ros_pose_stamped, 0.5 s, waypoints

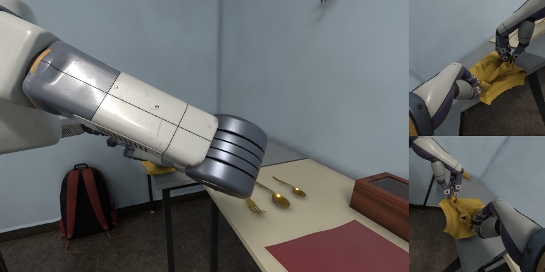R 409 24 823, 27 34 -90, 72 54 42, 0, tips 16 37 125, 22 52 126, 2 52 126, -13 46 122, -28 49 110. L 401 150 823, 36 -24 -90, -85 31 -42, 0, tips 14 -44 124, 19 -56 127, 5 -49 126, -13 -47 122, -28 -48 109. Camera 119 -618 1142, 57 76 -31, 80 -60 0
right_pose: {position: {x: 0.4089, y: 0.0235, z: 0.8231}, orientation: {x: 0.425, y: 0.877, z: 0.218, w: 0.050}}
right_gripper: {position: 0.0000}
right_thumb: {thumb_x: 0.0155, thumb_y: 0.0373, thumb_z: 0.1248}
right_index: {index_x: 0.0224, index_y: 0.0518, index_z: 0.1261}
right_middle: {middle_x: 0.0024, middle_y: 0.0522, middle_z: 0.1263}
right_ring: {ring_x: -0.0127, ring_y: 0.0465, ring_z: 0.1218}
right_little: {little_x: -0.0277, little_y: 0.0488, little_z: 0.1096}
left_pose: {position: {x: 0.4008, y: 0.1498, z: 0.8234}, orientation: {x: -0.551, y: 0.804, z: -0.208, w: 0.082}}
left_gripper: {position: 0.0000}
left_thumb: {thumb_x: 0.0142, thumb_y: -0.0442, thumb_z: 0.1242}
left_index: {index_x: 0.0191, index_y: -0.0563, index_z: 0.1270}
left_middle: {middle_x: 0.0055, middle_y: -0.0487, middle_z: 0.1264}
left_ring: {ring_x: -0.0125, ring_y: -0.0472, ring_z: 0.1219}
left_little: {little_x: -0.0276, little_y: -0.0485, little_z: 0.1094}

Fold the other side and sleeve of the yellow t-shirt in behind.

right_pose: {position: {x: 0.4091, y: 0.0235, z: 0.8232}, orientation: {x: 0.424, y: 0.877, z: 0.218, w: 0.050}}
right_thumb: {thumb_x: 0.0184, thumb_y: 0.0692, thumb_z: 0.1100}
right_index: {index_x: 0.0191, index_y: 0.0325, index_z: 0.1175}
right_middle: {middle_x: 0.0044, middle_y: 0.0417, middle_z: 0.1207}
right_little: {little_x: -0.0275, little_y: 0.0492, little_z: 0.1096}
left_pose: {position: {x: 0.4005, y: 0.1497, z: 0.8230}, orientation: {x: -0.550, y: 0.805, z: -0.206, w: 0.079}}
left_gripper: {position: 0.0004}
left_thumb: {thumb_x: 0.0184, thumb_y: -0.0731, thumb_z: 0.1095}
left_index: {index_x: 0.0197, index_y: -0.0346, index_z: 0.1182}
left_middle: {middle_x: 0.0045, middle_y: -0.0396, middle_z: 0.1208}
left_ring: {ring_x: -0.0125, ring_y: -0.0476, ring_z: 0.1215}
left_little: {little_x: -0.0275, little_y: -0.0485, little_z: 0.1094}
